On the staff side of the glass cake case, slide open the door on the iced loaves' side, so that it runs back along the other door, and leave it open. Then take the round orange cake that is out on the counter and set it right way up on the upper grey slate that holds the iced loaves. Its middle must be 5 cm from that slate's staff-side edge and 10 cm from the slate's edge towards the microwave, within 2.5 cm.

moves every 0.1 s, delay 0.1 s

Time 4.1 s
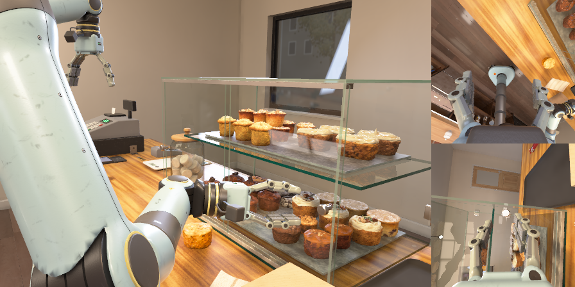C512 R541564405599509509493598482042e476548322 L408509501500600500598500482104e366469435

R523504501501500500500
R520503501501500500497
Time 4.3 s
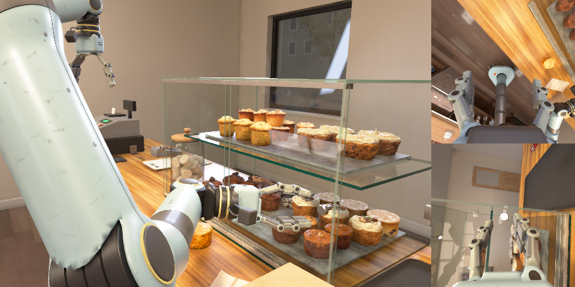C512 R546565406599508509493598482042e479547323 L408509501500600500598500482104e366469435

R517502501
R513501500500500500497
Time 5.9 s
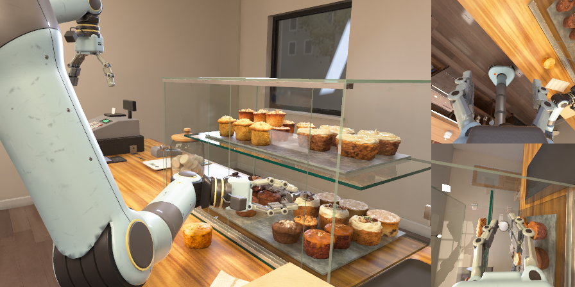C512 R538566428599508507494598481021e465555347 L408509501500600500598500482104e366469435

R466499549
R466499549
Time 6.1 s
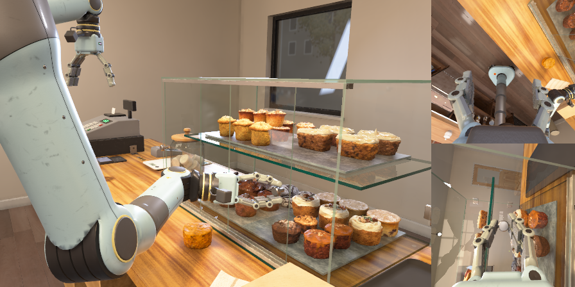C512 R532566438599508507494598481021e458555356 L408509501500600500598500482104e366469435

R466499549
R466499549
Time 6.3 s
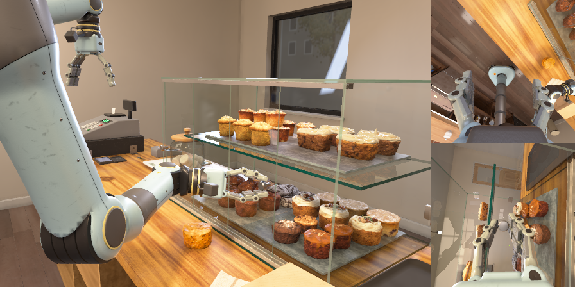C512 R525566447599508507494598481021e452554366 L408509501500600500598500482104e366469435

R468499546
R471499541
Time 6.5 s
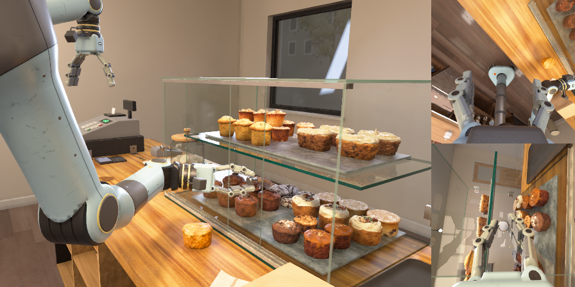C512 R519566456599507507494598481021e447551375 L408509501500600500598500482104e366469435

R477499533501499501500
R482499525
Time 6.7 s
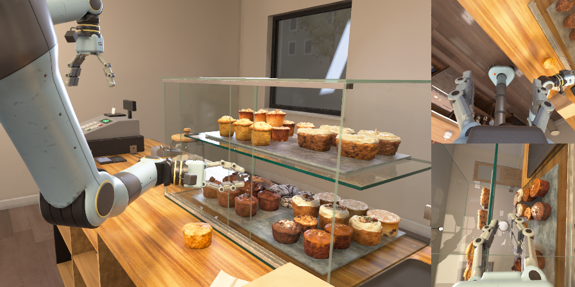C512 R514566463599507507494598481021e444548382 L408509501500600500598500482104e366469435

R489498515
R494498507
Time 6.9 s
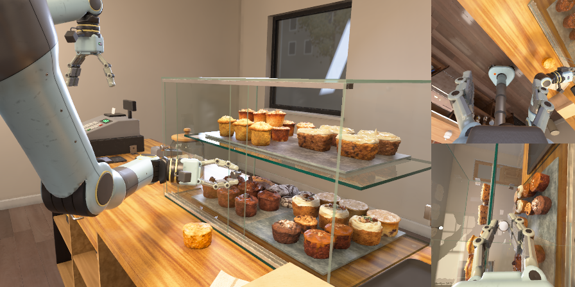C512 R512566466599507508494598482021e444547384 L408509501500600500598500482104e366469435

hold
hold
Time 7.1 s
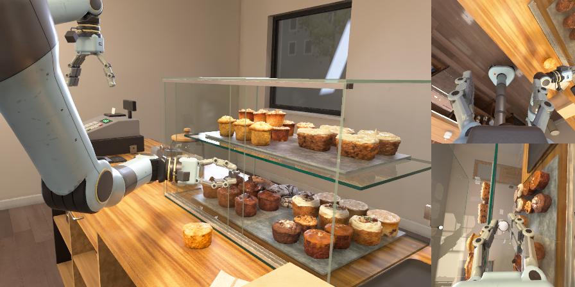C512 R511566467599508508494598482021e443546385 L408509501500600500598500482104e366469435

R498498500500500501519
R499498500
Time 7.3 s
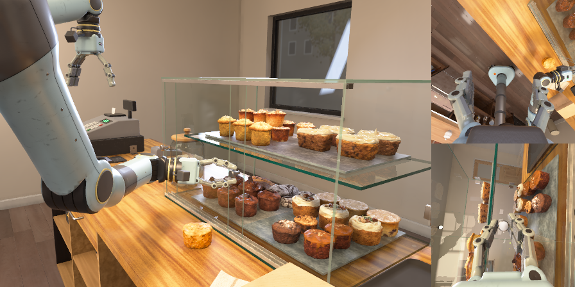C512 R511566467599508508494598481021e443546385 L408509501500600500598500482104e366469435

hold
hold
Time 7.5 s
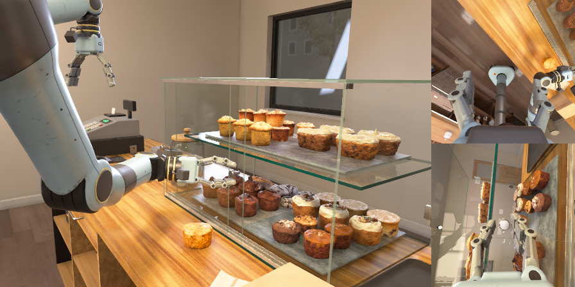C512 R511565467599508508493598481040e443546386 L407509501500600500598500482104e366469435

R499500498 L500499499
R488499498
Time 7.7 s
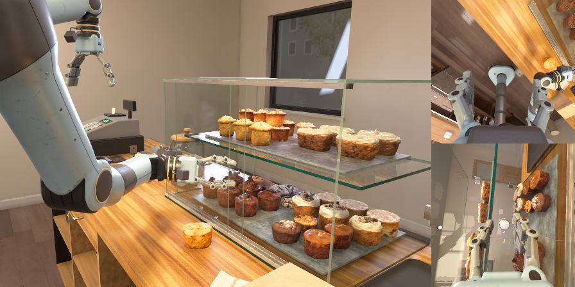C512 R511565467599509508493598481040e443546385 L408509501500600500598500482104e366469435

R476499496499498499500
R476503489495495496500
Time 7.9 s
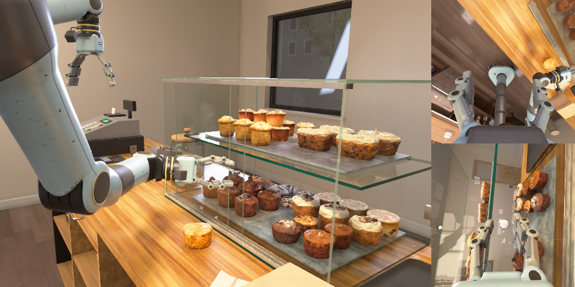C512 R506565467599508509493598481040e439547384 L408509501500600500598500482104e366469435

R483508482490491493500
R490510479487489492500
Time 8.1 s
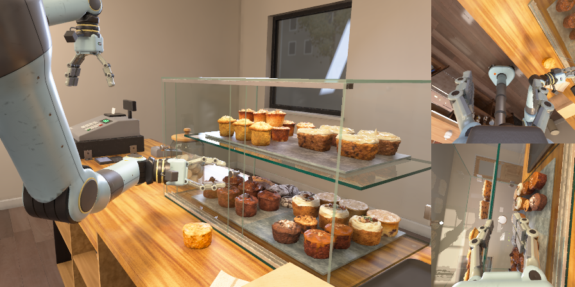C512 R503566464599506512497597477040e438549381 L407509501500600500598500482104e366469435

R492509480485488493503
R493508484485488493503
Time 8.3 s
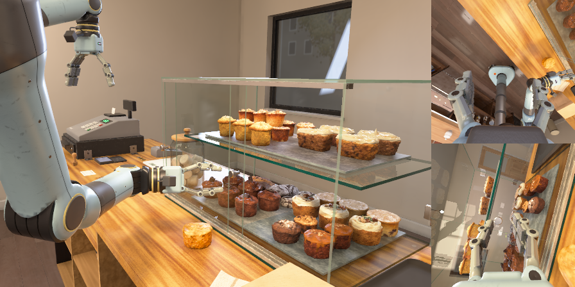C512 R501568460598502520505594467040e435552373 L408509501500600500598500482104e366470435

R493507488485488493510 L500500500
R493507491485489494500
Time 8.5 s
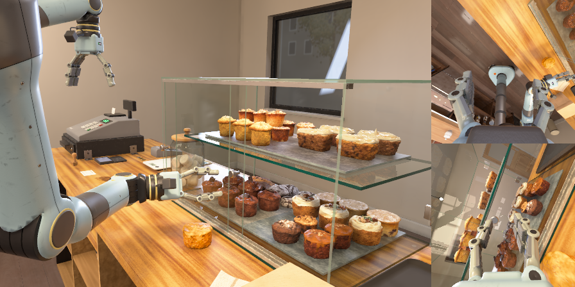C512 R500570456595500530514588456049e434556362 L408509501500600500598500482104e366469435

R494507493485489495512
R494508495485489495500
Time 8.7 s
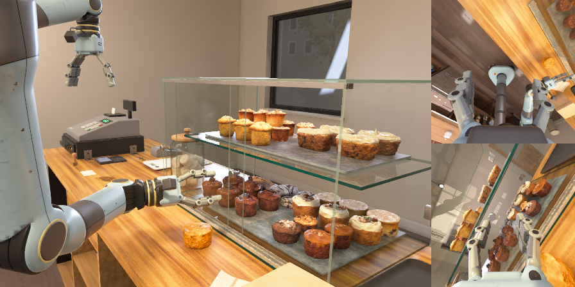C512 R498572455593500538521583448058e434557356 L408509501500600500598500482104e366469435

R493508496485489495513
R492507497485489494500
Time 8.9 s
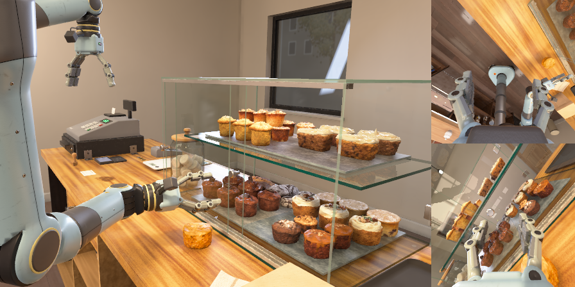C512 R497573454590501543527577442063e434558354 L408509501500600500598500482104e366469435

R491506497485489494513
R491507498485489494500
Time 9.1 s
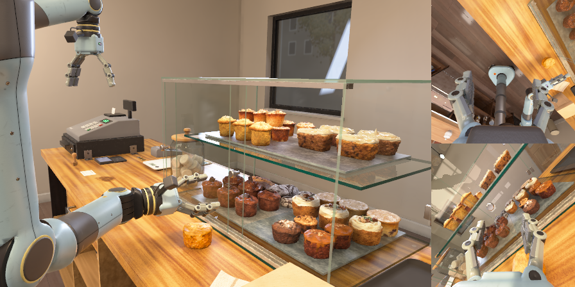C512 R495575454586503552537567436076e433558347 L408509501500600500598500482104e366469435

R491508499485489494513
R491509499485488494500
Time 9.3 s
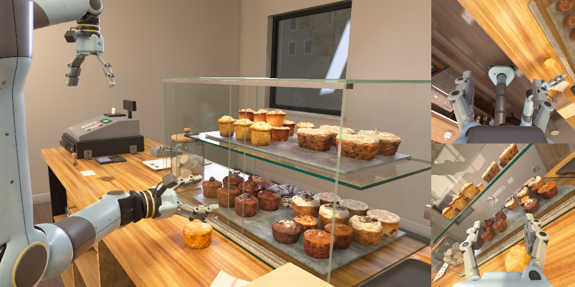C512 R494576454583504556543560433082e433559345 L408509501500600500598500482104e366469435

R491510499485488494514
R491510500485488494500
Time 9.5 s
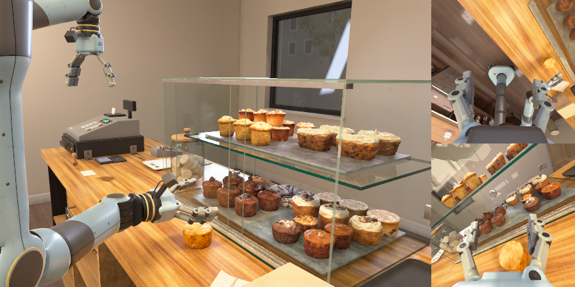C512 R491579453577508564553548430095e434559340 L408509501500600500598500482104e366469435

R491511500486489494509
R490512500486489493500
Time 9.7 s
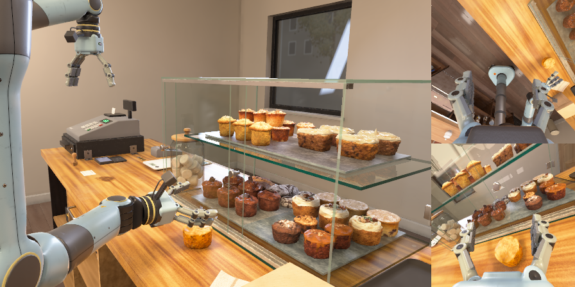C512 R490580453573511568559541430101e435559339 L408509501500600500598500482104e366469435

R490513500486488493500
R490515500486488493500
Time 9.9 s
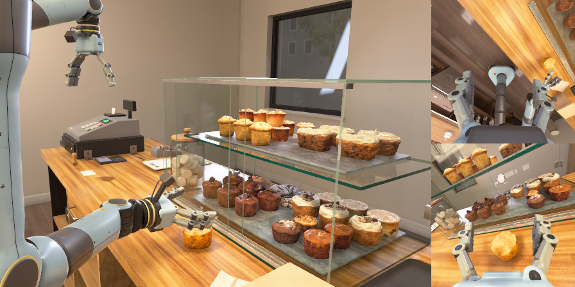C512 R487584454566515573568528432104e436559335 L408509501500600500598500482104e366469435

R490518499486488493500
R491520500486489493500
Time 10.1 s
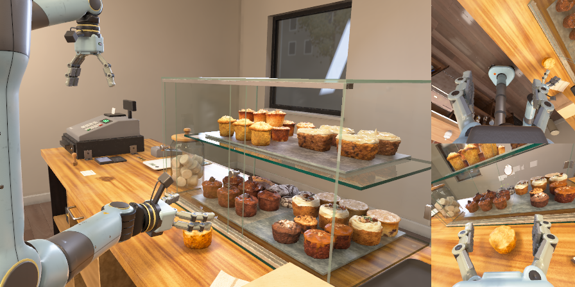C512 R486586453562518576573520435104e436559334 L408509501500600500598500482104e366469435

R492521501487489493500
R493519500490491495500
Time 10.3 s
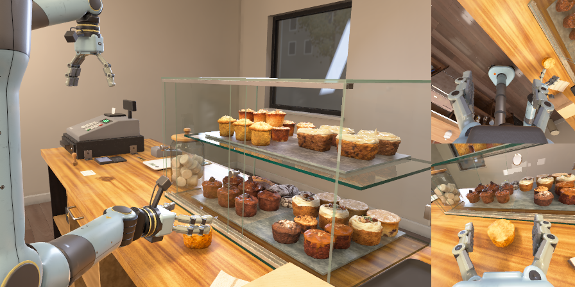C512 R484592454556524579580507441104e438558333 L408509501500600500598500482104e366469435

R495514500493493496500
R497507499496496498500
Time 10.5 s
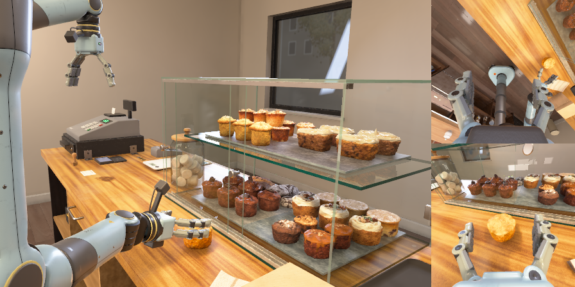C512 R482595454553526581583502445104e439558332 L408509501500600500598500482104e366469435

hold
hold
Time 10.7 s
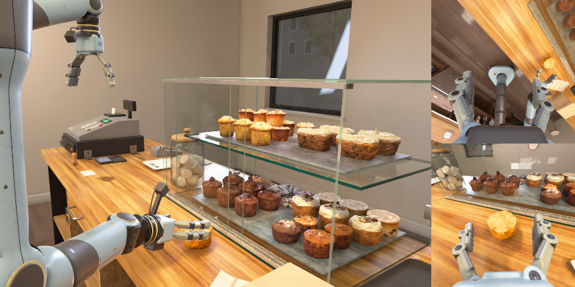C512 R482596454552527581584501446104e439558332 L408509501500600500598500482104e366469435

hold
R502507505
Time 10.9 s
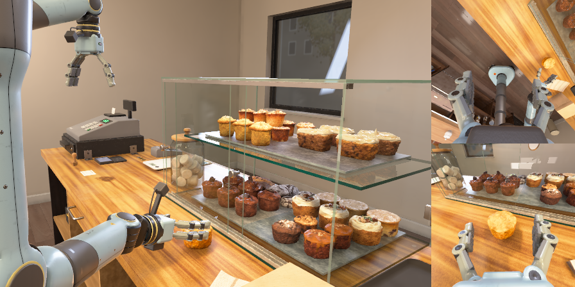C512 R482596454552527581584501446104e439558332 L408509501500600500598500482104e366469435

R504514510
R506518514499501500500
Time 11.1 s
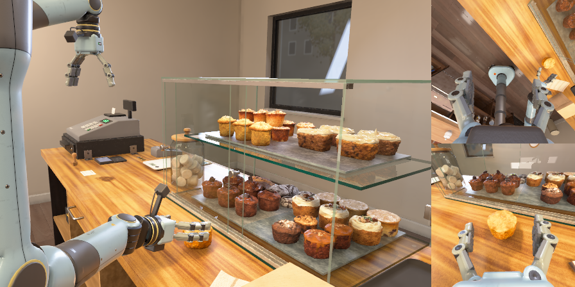C512 R483597455552527581584501446104e439558333 L408509501500600500598500482104e366469435

R507519515
R508517516
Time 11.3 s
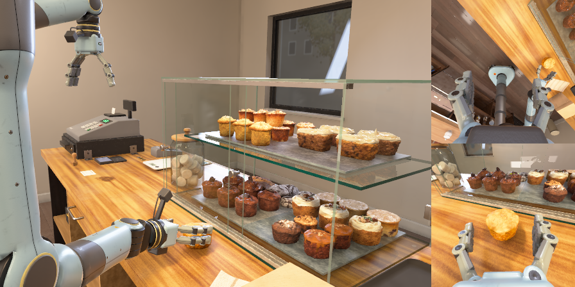C512 R484602459553528580584500445104e441559340 L408509501500600500598500482104e366469435

R509515515
R509511513
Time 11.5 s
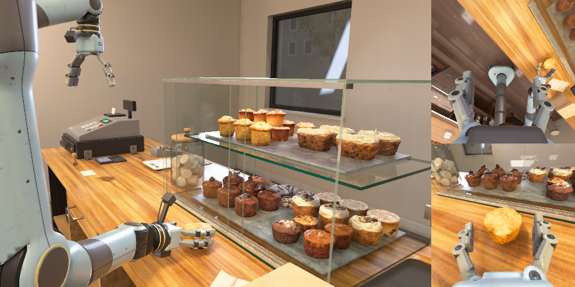C512 R486606462552528581584500445104e443559344 L408509501500600500598500482104e366469435

R508509511500500500494
R507505510
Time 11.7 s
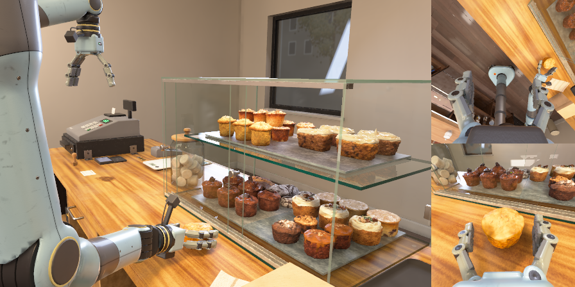C512 R488607464552528581584500445104e443559346 L408509501500600500598500482104e366469435

R506503508
R503501504
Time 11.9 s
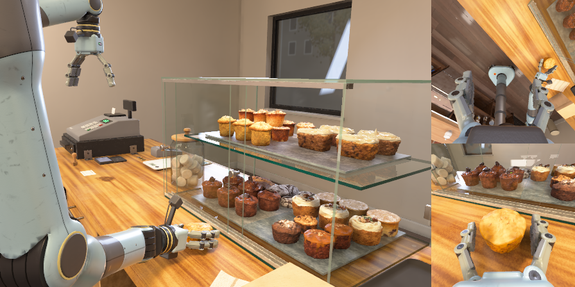C512 R489608467552527581584500445098e445558350 L408509501500600500598500482104e366469435

hold
hold
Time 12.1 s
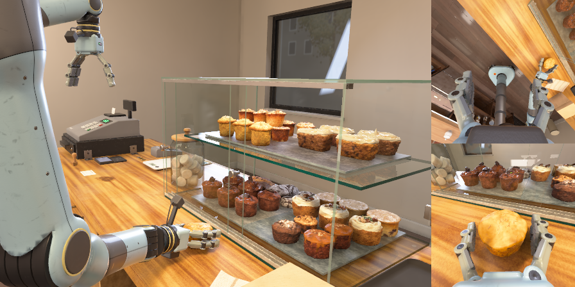C512 R490608467552527581584500445098e445558351 L408509501500600500598500482104e366469435

R500499500499500500472
hold
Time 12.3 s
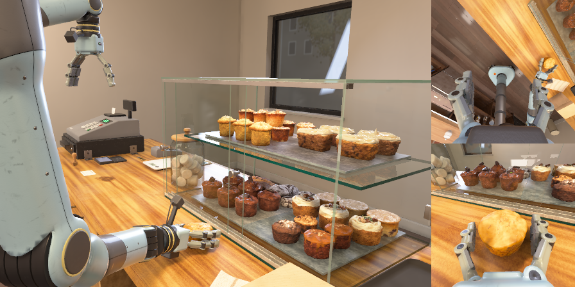C512 R489608467552528580584500445096e445558351 L408509501500600500598500482104e366469435

hold
hold
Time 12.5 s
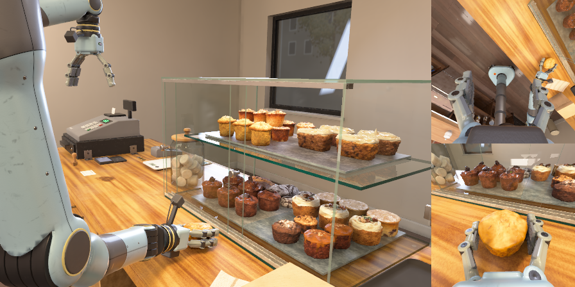C512 R490608467552528580584500445079e445558351 L408509501500600500598500482104e366469435

hold
hold
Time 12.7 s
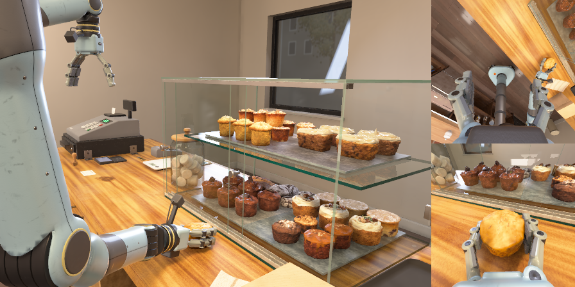C512 R490608467552528580584500445071e445558351 L408509501500600500598500482104e366469435

hold
R500495499
R500489499
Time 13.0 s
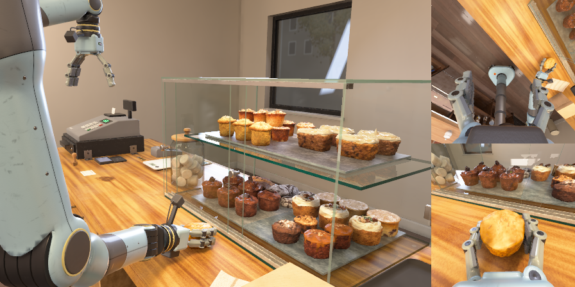C512 R490608467552528580584500445071e445558351 L408509501500600500598500482104e366469435

R501481498
R503476496
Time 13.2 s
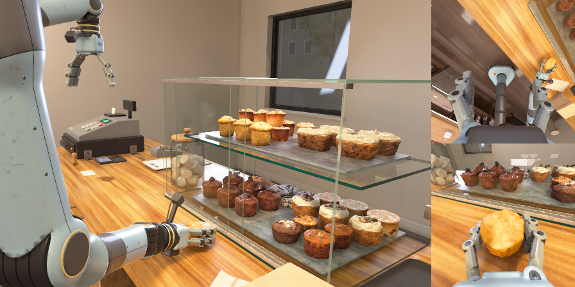C512 R490606467552528580584500445071e445558349 L408509501500600500598500482104e366469435

R505469493501501500500
R507465489501502500500
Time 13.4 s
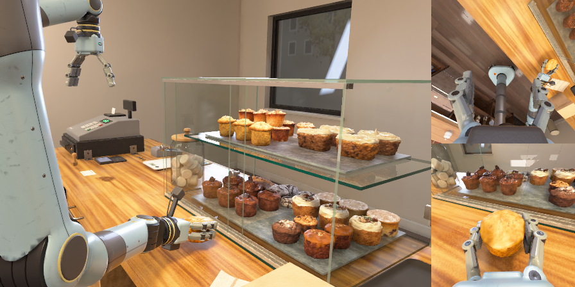C512 R491600466553529580584500445071e446558345 L408509501500600500598500482104e366469435

R510459483501503500500
R514457478500505499500
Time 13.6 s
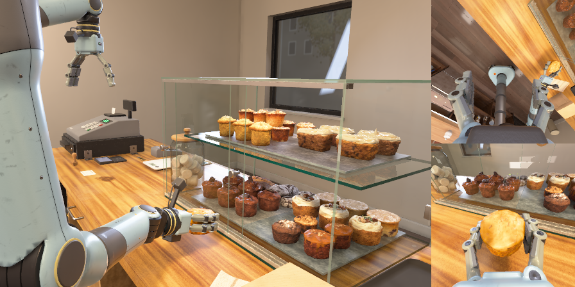C512 R492593463554528579583500444071e447558341 L408509501500600500598500482104e366469435

R517456475500507499500
R520457473500508500500
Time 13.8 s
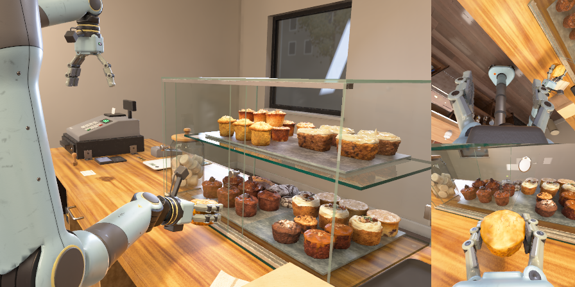C512 R495584459557528577581500441071e450558336 L408509501500600500598500482104e366469435

R521459471501509500500
R523460470501510499500
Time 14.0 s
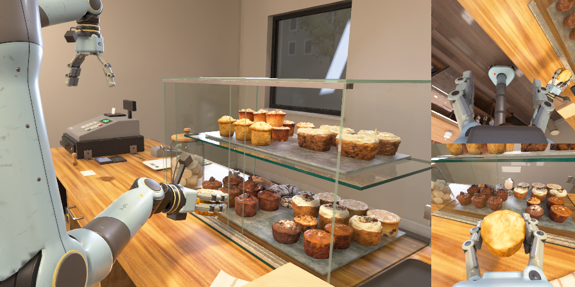C512 R498577454560529575578500437071e452558333 L408509501500600500598500482104e366469435

R524461469500511499500
R525462468500511499500
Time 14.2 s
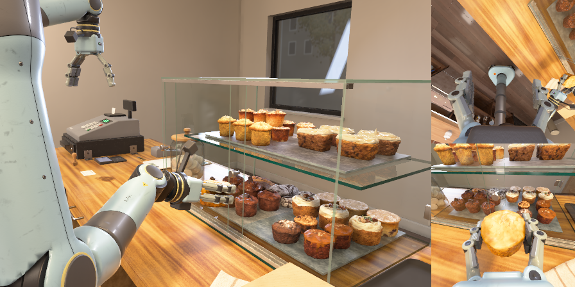C512 R503569448565528571574500433071e456556329 L408509501500600500598500482104e366469435

R527462469501512499500
R528464470501512499500
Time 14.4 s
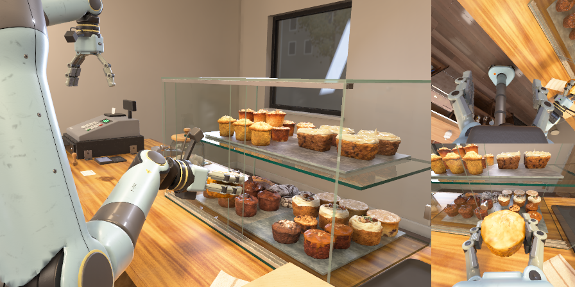C512 R509560440571529565568500426071e467553324 L408509501500600500598500482104e366469435

R526467475500510499500
R523471480500508500500
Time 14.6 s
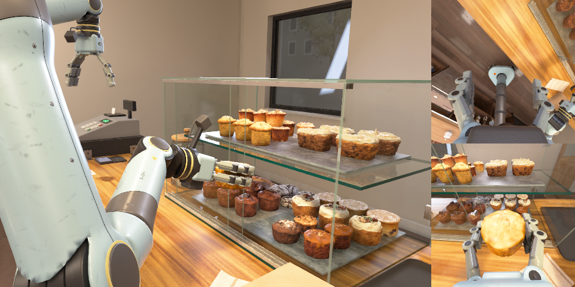C512 R515553434575528559562500422071e476548322 L408509501500600500598500482104e366469435

R519476488
R515482495501503499500
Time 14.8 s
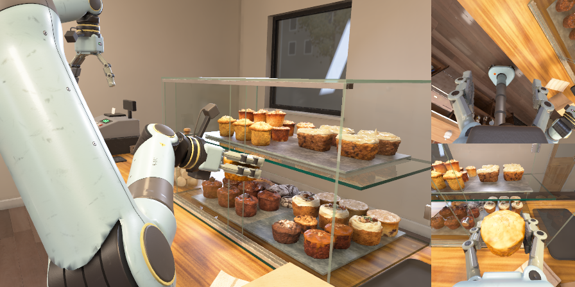C512 R518548432577529557559500419071e480546321 L408509501500600500598500482104e366469435

R510490499
hold
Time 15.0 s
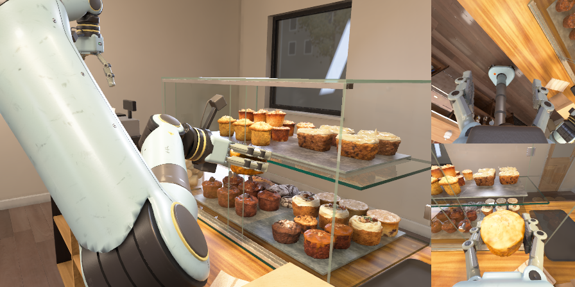C512 R521545430578529556558500419071e487542321 L408509501500600500598500482104e366469435

hold
hold
